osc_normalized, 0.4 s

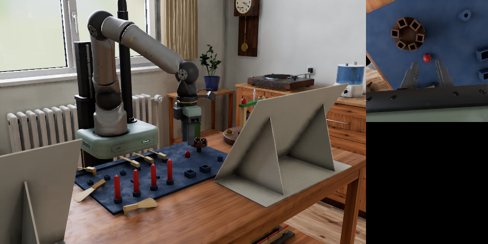R 548 24 70, 0 1 -100, 97 -25 0, 32. Base. Camera 1387 -678 431, -75 61 -26, 63 77 -1

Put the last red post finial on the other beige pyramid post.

[-0.003, -0.012, -0.071, 0.000, 0.000, 0.000, 0.42, 0.000, 0.000, 0.000]
